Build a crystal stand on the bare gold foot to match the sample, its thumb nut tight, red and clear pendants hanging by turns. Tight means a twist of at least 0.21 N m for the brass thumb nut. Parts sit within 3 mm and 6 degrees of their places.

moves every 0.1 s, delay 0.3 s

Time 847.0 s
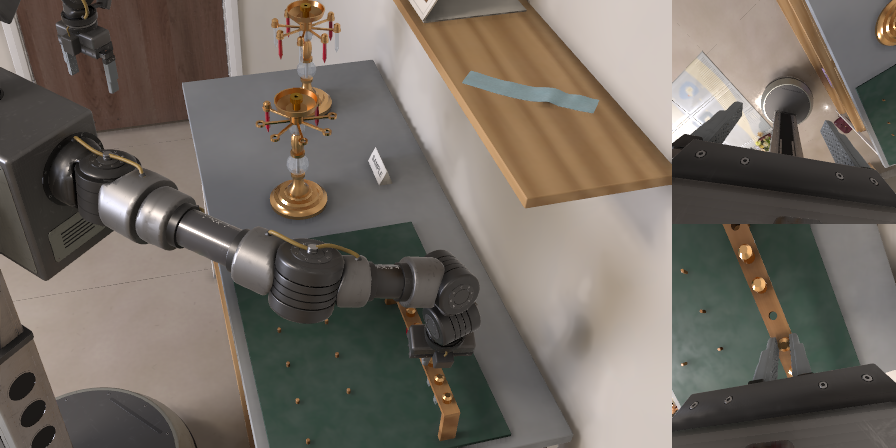C542 R548800490498594534600500506017e491715459 L376736625500600500582500442110e321649653

Re500499499
Re500484500
Re499499499
Re499499499
Re500499499
Re500499499
R500496500e499498498
R500485500e498495497
R500473500e498438504 Le501500501
R500462500
R500451504
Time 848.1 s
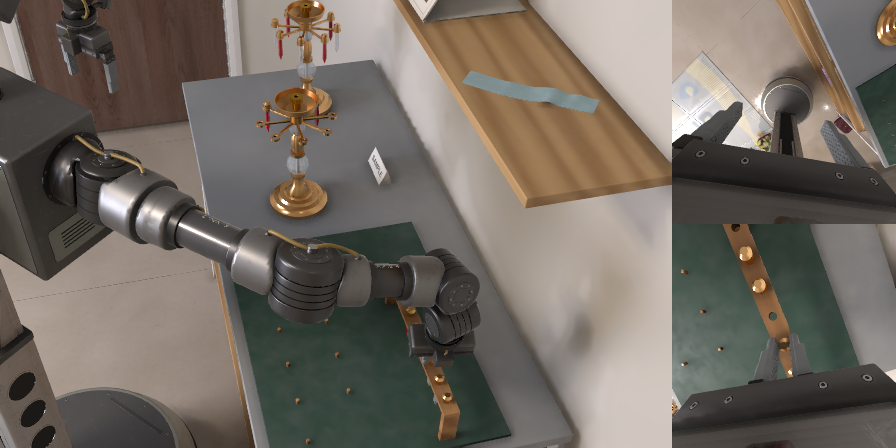C542 R548799490498594534600500506017e491715459 L376736625500600500582500442110e321649653

R503439516
R504436535
R506445560
R509459583499492501500
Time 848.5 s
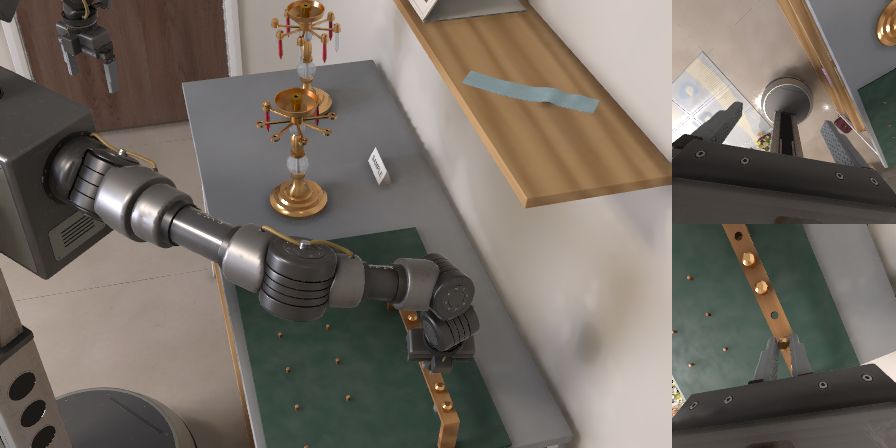C542 R548795483501594535600500499017e488709455 L376736625500600500582500442110e322649653

R512476597500494501500
R513490601
R512499598501499501500
R510502591
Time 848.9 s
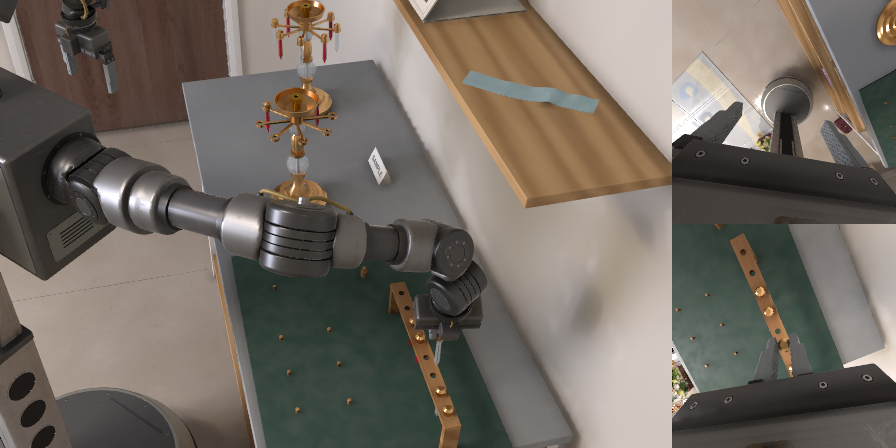C542 R551780493501594534600499502017e489693459 L376736625500600500582500442110e322649653

R504500578502501500500
R498494566
R489489560
R481486558500502500500
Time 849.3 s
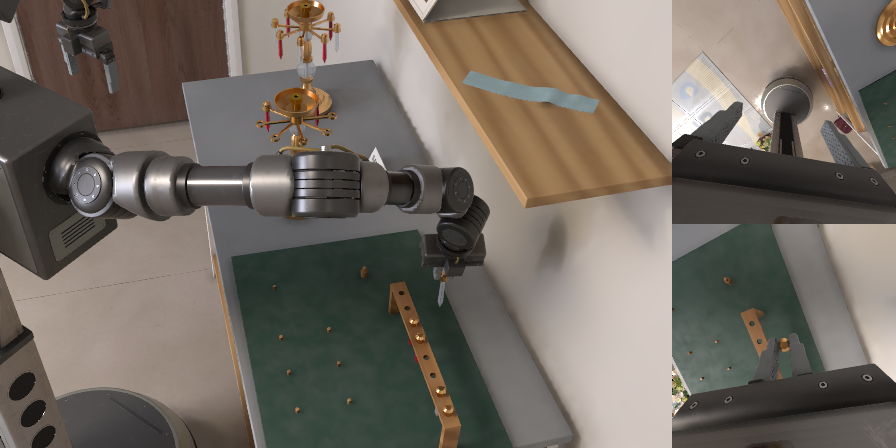C542 R556780529498594533600500504017e498688482 L376736625500600500582500442110e322649653

R473482554500502500500e498487519
R465479550
R458477544
R455475539
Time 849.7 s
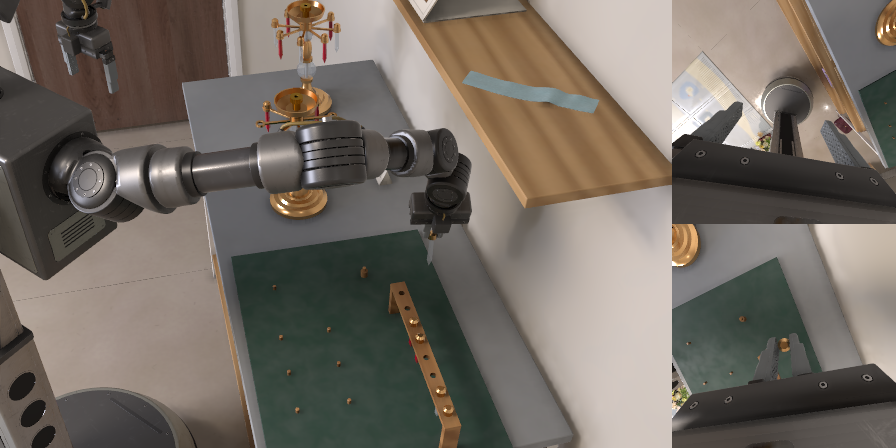C542 R551775553499594534600500502017e500685496 L376736625500600500582500442110e322649653

R453474536500501500500
R453473535
R452473536e492480514
R454472536500501501500e493484516
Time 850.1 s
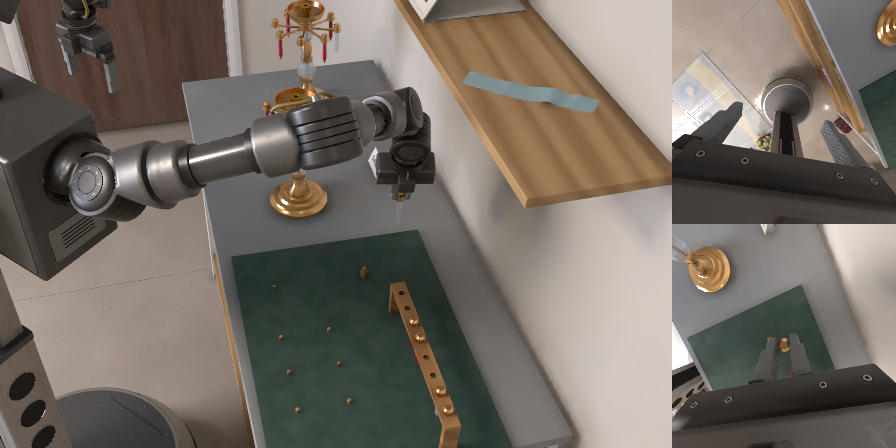C542 R534766571500594535600500502017e498678500 L376736625500600500582500442110e321649653

R458470536500502501500e492484518
R460469536500502500500
R459471537
R456475538501501500500
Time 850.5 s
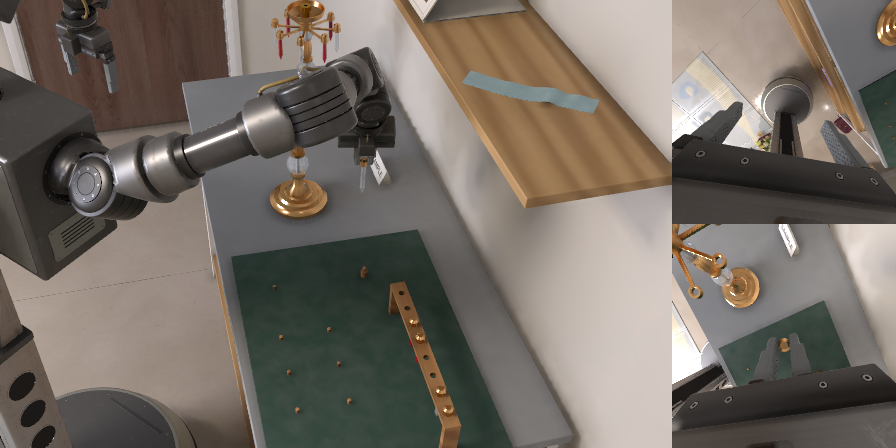C542 R516755586500594534600500500017e495670505 L376736625500600500582500442110e321649653

R454481537
R457487534e491492529
R465491527e496500525
R476495518e497501517
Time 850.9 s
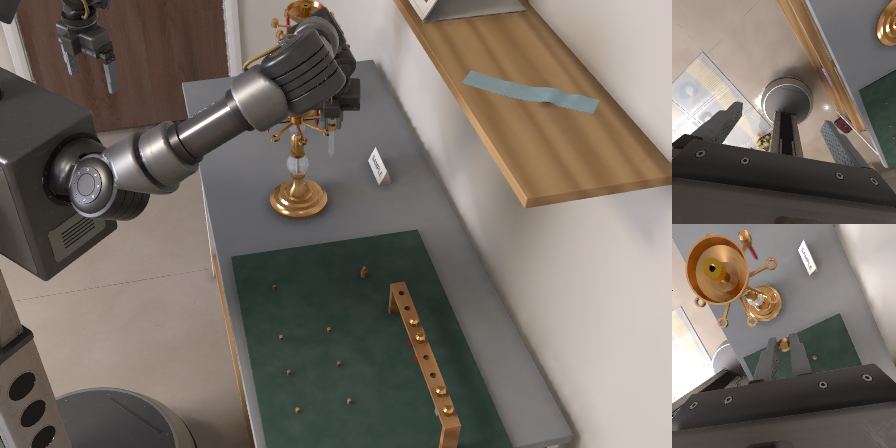C542 R500744601501594535600500498017e490661515 L376736625500600500582500442110e321649653

R488498508e497500509
R496499502
hold
hold
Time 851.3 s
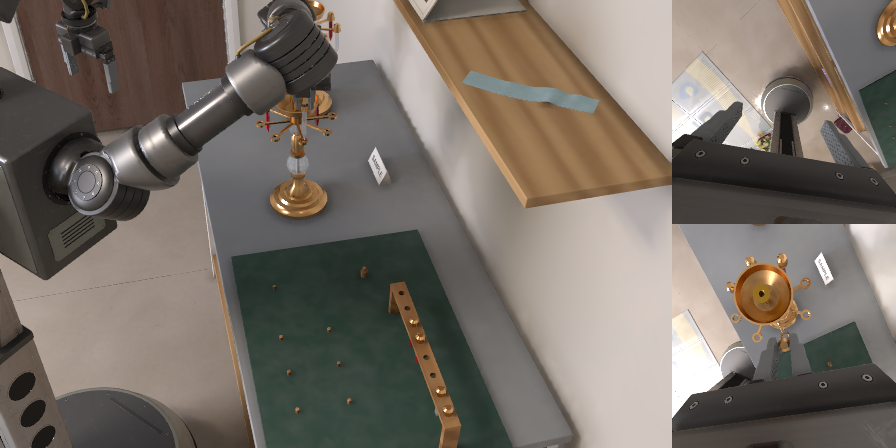C542 R487741611501594535600500498017e487659525 L376736625500600500582500442110e321649653

hold
hold
hold
hold
R500487498501501500500
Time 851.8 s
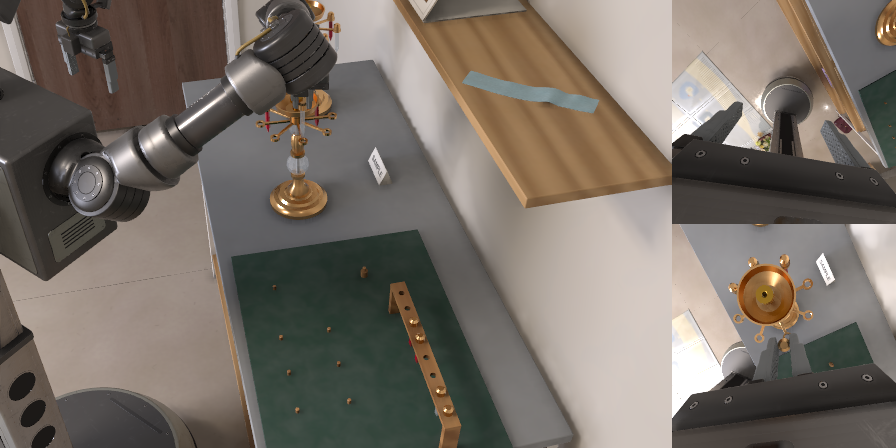C542 R487741611501594535600500498017e486659526 L376736625500600500582500442110e321649653

R501474495502502500500
R500467490503502500500
R500470484504502500500
R500482478
R500496476502502500500
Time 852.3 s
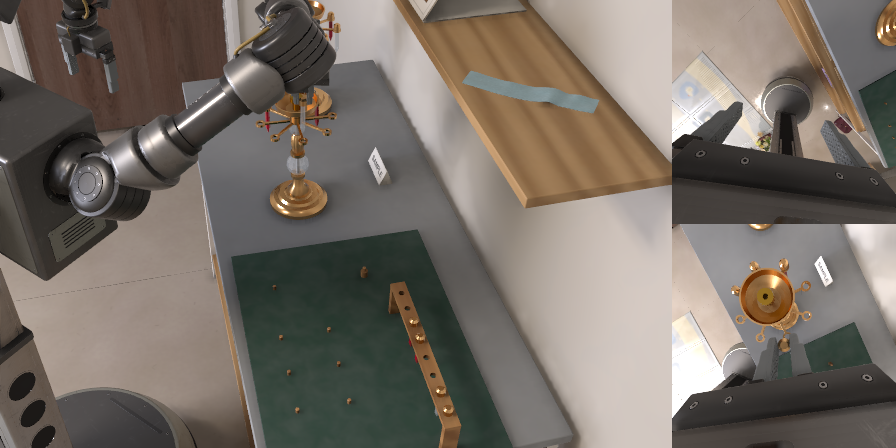C542 R487736611501593536600500496017e485657524 L376736625500600500582500442110e321649653

R500511481502502500500
R500521491503502500500e513516488
R500526507503502500500
R500525520503501500500
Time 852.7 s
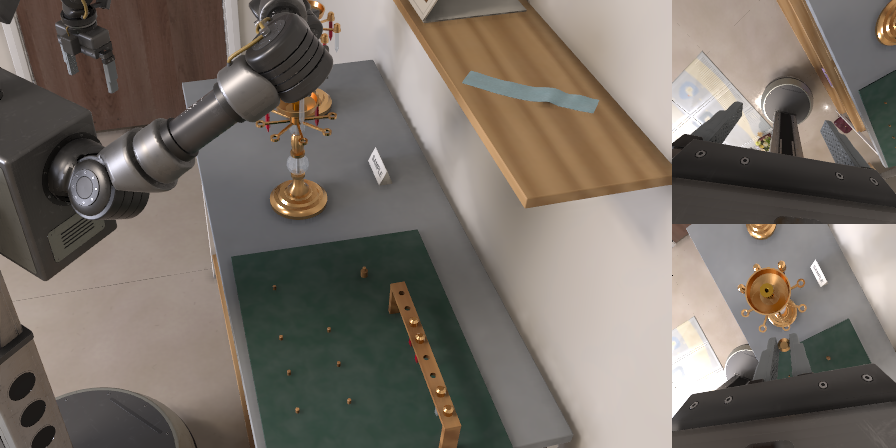C542 R487728603503591540600500494017e485655512 L376736625500600500582500442110e321649653

R500519528
R499512529
R499505519
hold
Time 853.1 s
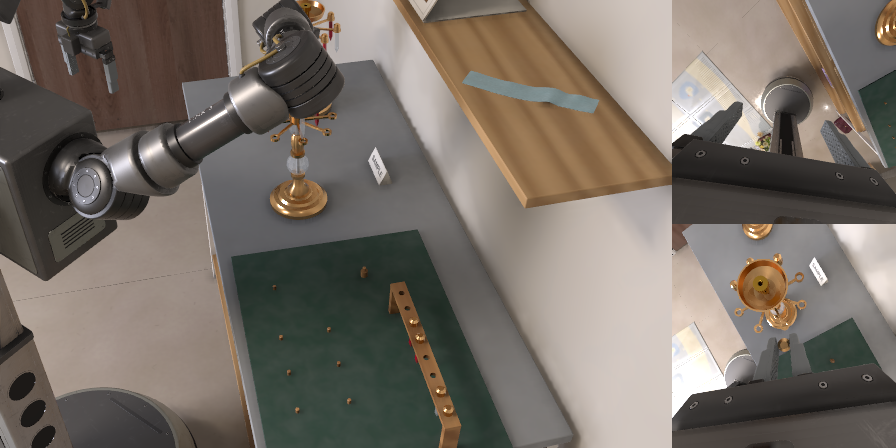C542 R487737604504590544600500491017e489660513 L376736625500600500582500442110e321649653

hold
hold
hold
hold
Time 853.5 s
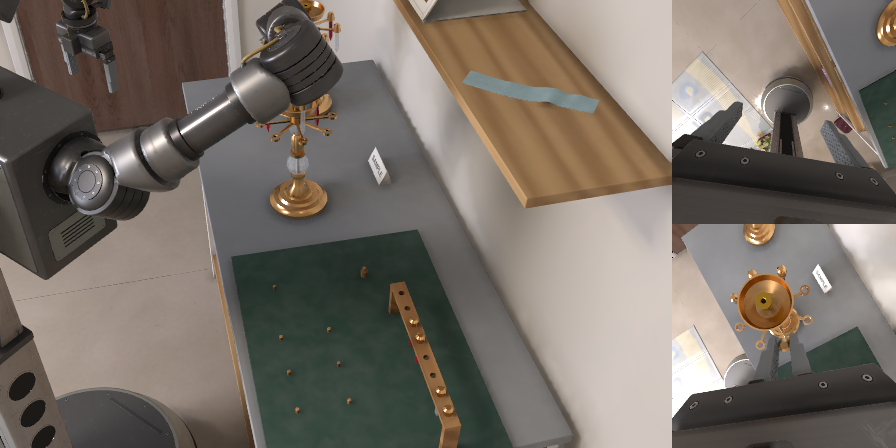C542 R487741612504590544600500492017e489661521 L376736625500600500582500442110e321649653

hold
R499506500
R499512499
R499517499
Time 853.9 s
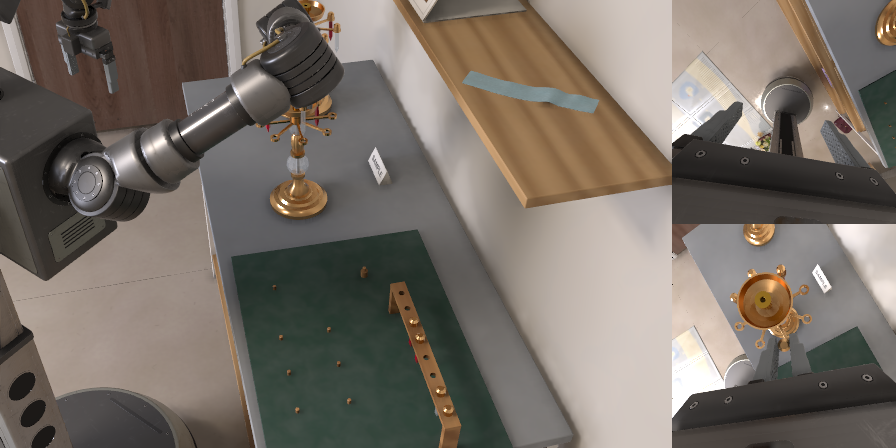C542 R487741611504589544600500492017e489661520 L376736625500600500582500442110e321649653

R500516500
R500511500
hold
hold
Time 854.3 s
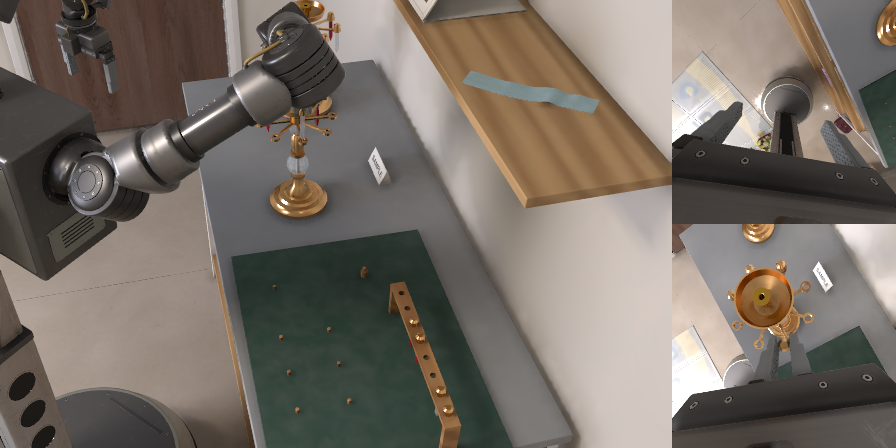C542 R487745611504590544600500492017e490663521 L376736625500600500582500442110e321649653

hold
hold
hold
R499511500
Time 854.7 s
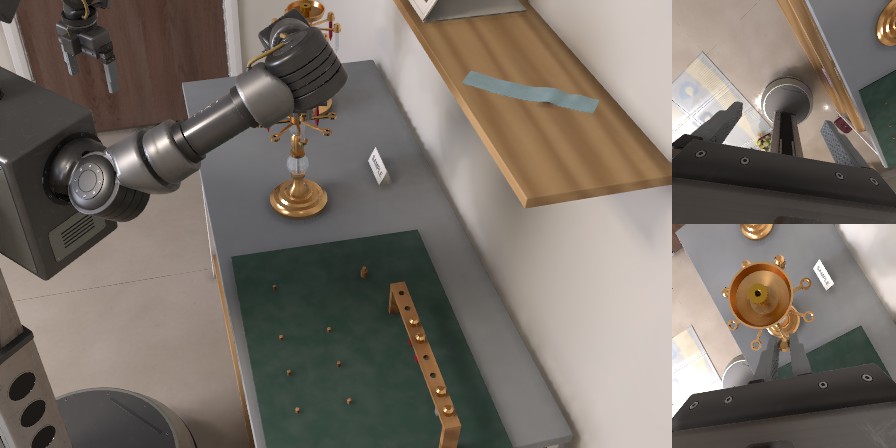C542 R487747611504590544600500492017e491664522 L376736625500600500582500442110e321649653

R499522500
R500529500
R500527500
R500522500e507515504
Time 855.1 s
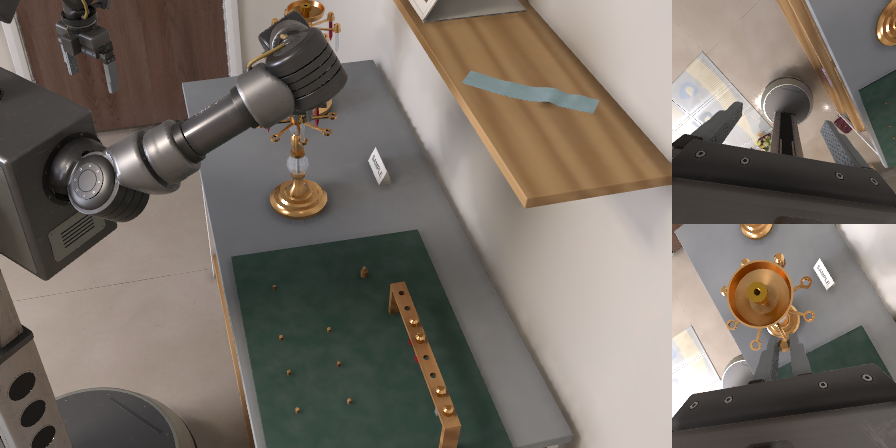C542 R486750611504590544600500492017e491665522 L376736625500600500582500442110e321649653

R500515500
R500508499
hold
hold
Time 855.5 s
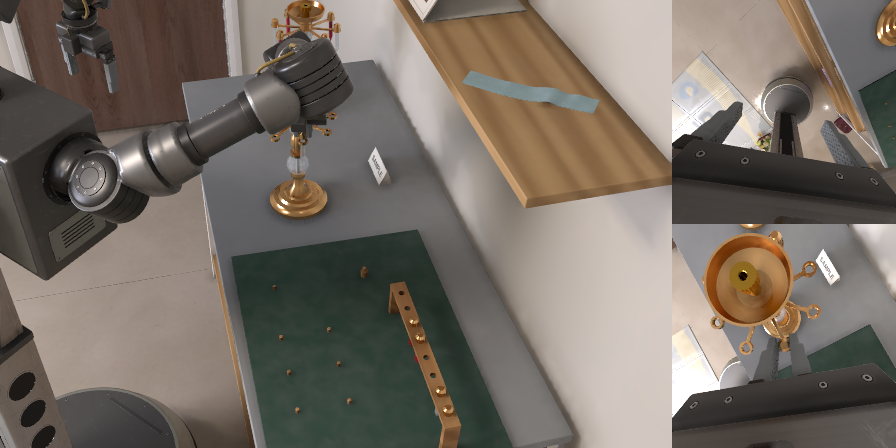C542 R487761611504590544600500492017e494671525 L376736625500600500582500442110e321649653

R500500500500501500513
hold
R500500500500500500500
hold
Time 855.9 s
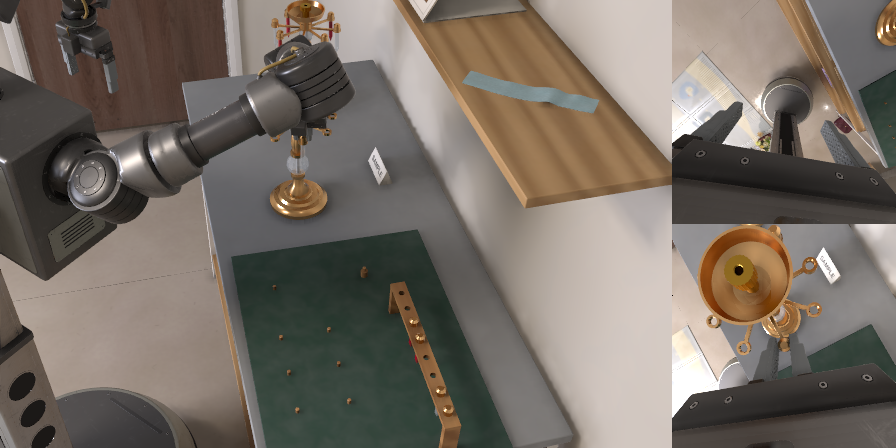C542 R487761611504589545600500491017e494672525 L376736625500600500582500442110e321649653

hold
hold
R499490495
R500480489
R504477480499502500500
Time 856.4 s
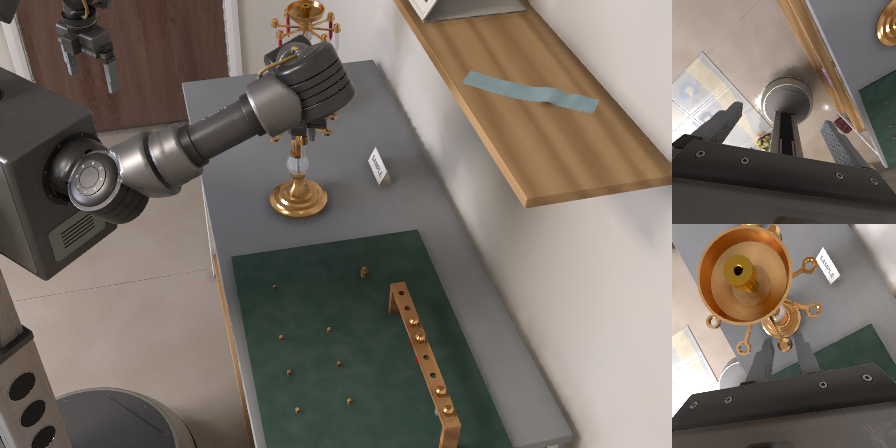C542 R487761611504589545600500491030e494672525 L376736625500600500582500442110e321649653

R510483472497504500500
R519495462496506501500
R528507455495507501500
R535520452496507501500e510520460
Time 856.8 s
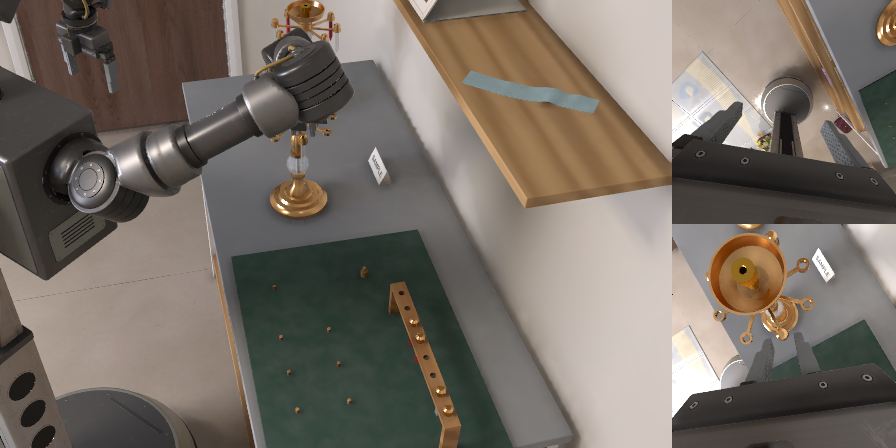C542 R487754606505590544599500489030e493668520 L376736625500600500582500442110e321649653

R537529455497505500500e512529460
R538538458499503500500e512535461
R537541462501501500500e510537462
R537542464502500499500
